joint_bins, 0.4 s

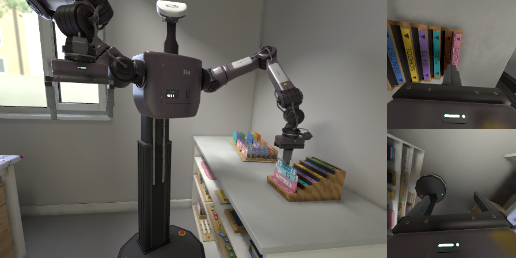R joints 18 135 -9 130 -68 41 127, 318 -383 1134, 0 0 -100, 0 -100 0, 110. L joints -51 135 17 103 -44 18 110, 460 362 911, -1 0 -100, -46 -89 0, 0. Torso joints 760. Base. Camera 856 -438 1198, -79 58 -19, 58 81 4

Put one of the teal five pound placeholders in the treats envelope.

128 128 128 128 128 128 128 255 121 130 130 125 130 127 129 0 128 128 128 128
